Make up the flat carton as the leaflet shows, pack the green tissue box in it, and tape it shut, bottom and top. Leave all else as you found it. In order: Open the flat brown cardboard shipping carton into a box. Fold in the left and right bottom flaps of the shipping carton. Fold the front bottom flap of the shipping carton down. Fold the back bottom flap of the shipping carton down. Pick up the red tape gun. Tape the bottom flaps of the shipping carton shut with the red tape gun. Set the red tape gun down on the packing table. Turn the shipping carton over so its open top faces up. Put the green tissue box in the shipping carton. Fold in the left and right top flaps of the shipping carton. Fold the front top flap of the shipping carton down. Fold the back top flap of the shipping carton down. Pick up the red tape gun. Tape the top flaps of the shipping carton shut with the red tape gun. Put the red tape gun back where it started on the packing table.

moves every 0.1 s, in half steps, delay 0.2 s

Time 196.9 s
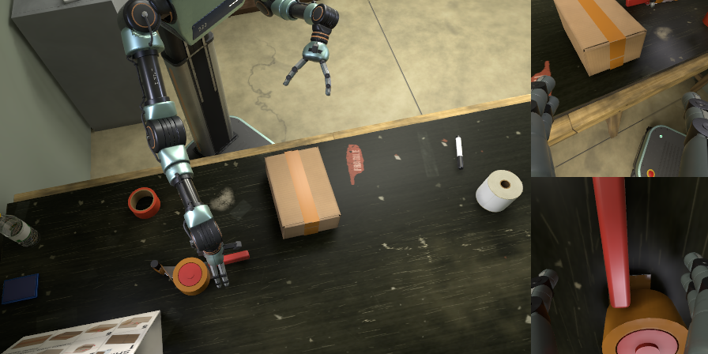C561 R451819345499600500519500402126t500425645i512574647m488574646e418747418 L527782485472557422406499533126t500575646i512426647m488426647e496776589

R478424498499506494500
R445446489495514488500
R421458487493520483500
R418452495494520481500
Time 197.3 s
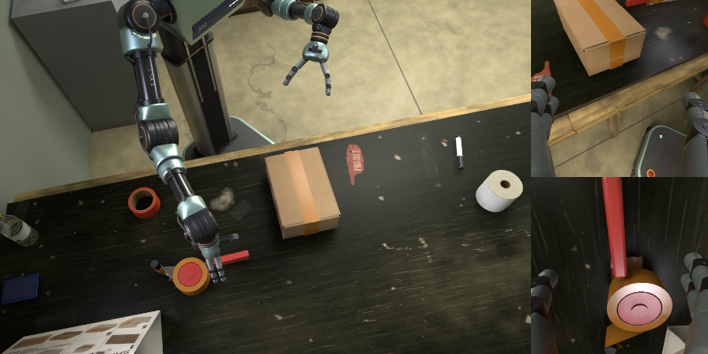C561 R448803345502600498516498401126t500425645i512574647m488574646e408748417 L527782485472557422406499533126t500575646i512426647m488426647e496776589

R431442512496514482500
R445434527497510484500
R464432545503506486500
R478434560507502487500
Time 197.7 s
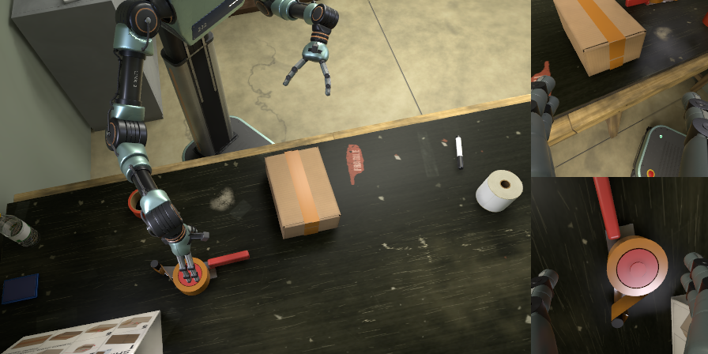C561 R432793345514599493503492400126t500425645i512574647m488574646e382742418 L526782485472557422406499533126t500575646i512426647m488426647e496776589

R491454555509498491500
R497474532
hold
hold
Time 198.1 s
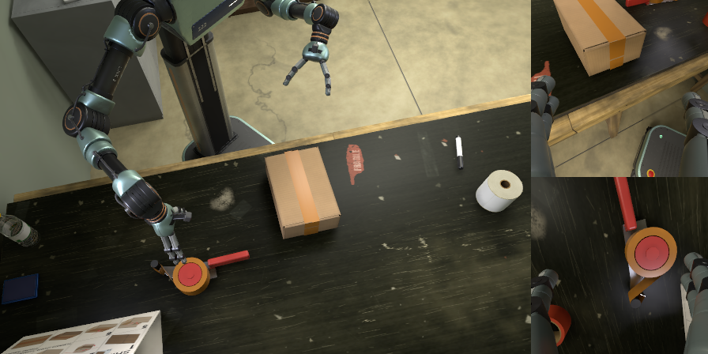C561 R429782355520598496502496400126t500425645i512574647m488574646e366730419 L527782485472557422406499533126t500575646i512426647m488426647e496776589

hold
hold
hold
hold
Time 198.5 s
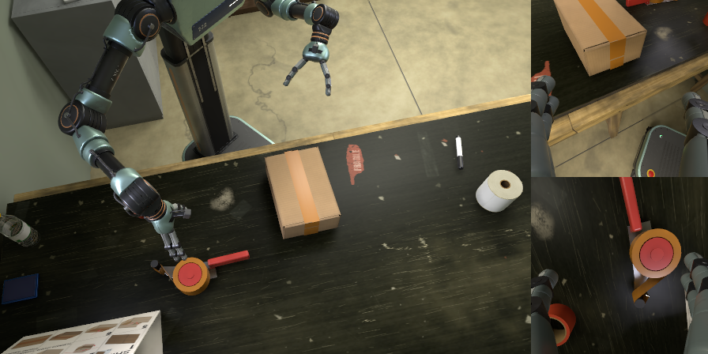C561 R429782355521598497502497400126t500425645i512574647m488574646e367730419 L527782485472557422406499533126t500575646i512426647m488426647e496776589

hold
hold
hold
hold
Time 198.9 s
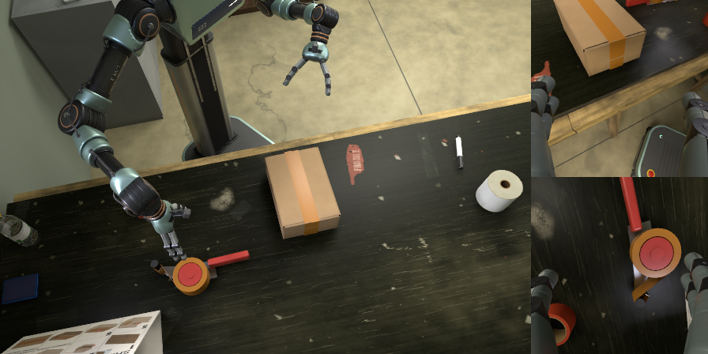C561 R429782355521598497502496400126t500425645i512574647m488574646e367730419 L527782485472557422406499533126t500575646i512426647m488426647e496776589

hold
hold
hold
hold
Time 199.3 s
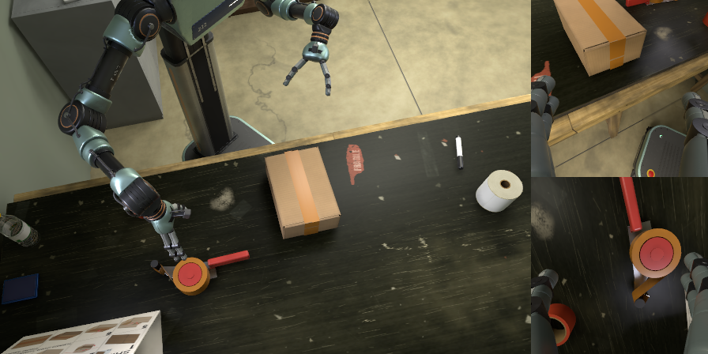C561 R429782355521598497502496400126t500425645i512574647m488574646e367730419 L527782485472557422406499533126t500575646i512426647m488426647e496776589

hold
hold
hold
hold
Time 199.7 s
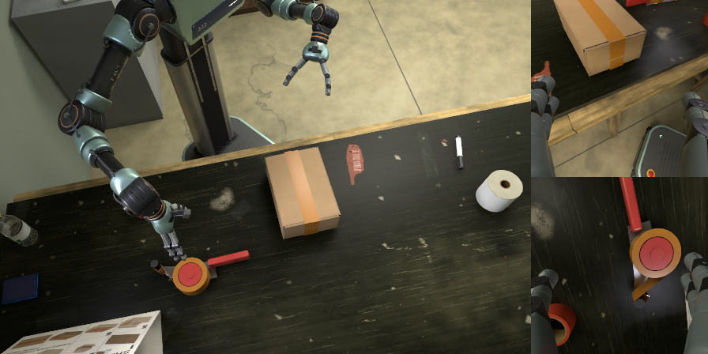C561 R429782355521598497502496400126t500425645i512574647m488574646e367730419 L527782485472557422406499533126t500575646i512426647m488426647e496776589

done
